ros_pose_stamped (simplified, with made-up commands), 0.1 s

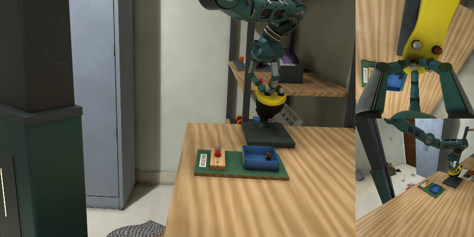R 620 -106 1007, 14 -3 -99, 41 -91 8, 23, tips 0 -20 152, 17 10 152, -17 10 152. Base. Camera -434 -690 1207, 71 66 -25, 68 -73 1
pose: {position: {x: 0.6202, y: -0.1060, z: 1.0068}, orientation: {x: 0.975, y: 0.211, z: 0.066, w: 0.027}}
gripper: {position: 0.0232}
thumb: {thumb_x: 0.0000, thumb_y: -0.0203, thumb_z: 0.1522}
index: {index_x: 0.0173, index_y: 0.0100, index_z: 0.1525}
middle: {middle_x: -0.0169, middle_y: 0.0098, middle_z: 0.1523}
base: {forward: 0.0000, left: 0.0000, turn_left: 0.000}

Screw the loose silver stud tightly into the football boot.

pose: {position: {x: 0.6196, y: -0.1061, z: 1.0069}, orientation: {x: 0.975, y: 0.211, z: 0.066, w: 0.028}}
gripper: {position: 0.0233}
index: {index_x: 0.0166, index_y: 0.0099, index_z: 0.1524}
middle: {middle_x: -0.0167, middle_y: 0.0097, middle_z: 0.1523}
